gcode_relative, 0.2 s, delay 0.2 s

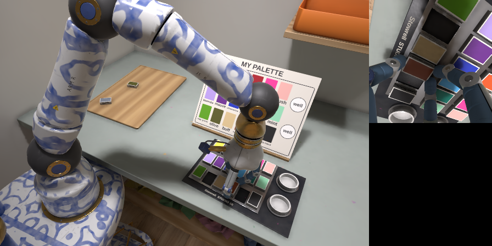R 220 -401 26, 4 1 -100, 98 -19 3, 31, tips 0 -46 147, 11 6 147, -11 6 147. Base. Camera -199 -407 540, 72 26 -64, 37 -93 4

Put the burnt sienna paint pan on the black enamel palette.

G91 G1 X0.0 Y0.0 Z0.0 A0.0 B0.0 C0.0 S32.5
M100 (thumb) 0.0 -12.4 0.8
M100 (index) 3.2 3.2 0.9
M100 (middle) -3.7 4.3 1.4
